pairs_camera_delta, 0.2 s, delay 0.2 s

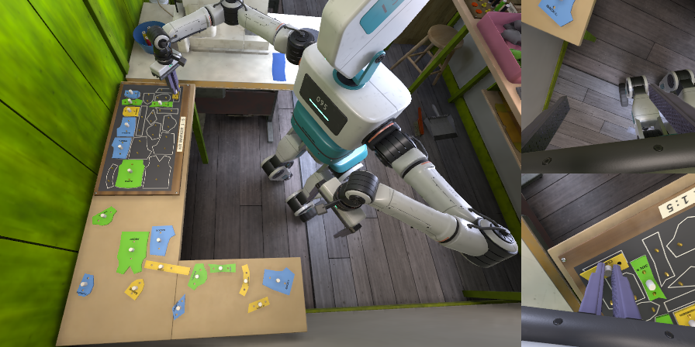R -386 -378 1119, -9 40 91, -55 74 -38, 12. L 203 134 791, -9 40 91, -55 -78 29, 128. Base. Camera 958, 9 -40 -91

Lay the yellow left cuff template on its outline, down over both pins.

R: position x=+0 y=+3 z=+4 rotation rx=+0.0 ry=+0.1 rz=+0.4 grip=-3 | base forward=+0 left=+0 turn_left=+0.0
